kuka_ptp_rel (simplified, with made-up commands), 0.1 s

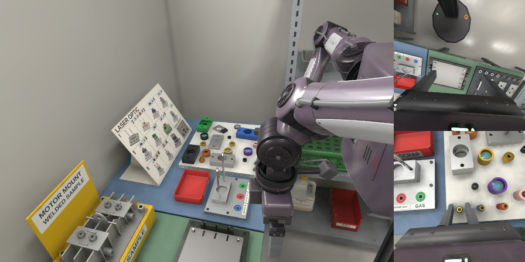R joints 61 92 -126 125 6 -38 -86, 316 -367 19, 49 -9 -87, -17 -99 0, 28. L joints 150 34 -129 139 -54 31 -172, 323 130 303, 0 0 -100, 0 100 0, 110. Torso joints 829. Base. Camera 387 491 782, 15 -82 -56, -99 -12 -9

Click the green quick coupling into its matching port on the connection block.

R: PTP_REL {A1 0.10, A2 0.07, A3 0.11, A4 0.02, A5 -0.39, A6 0.07, A7 0.20}
R: GRIP(0.0)
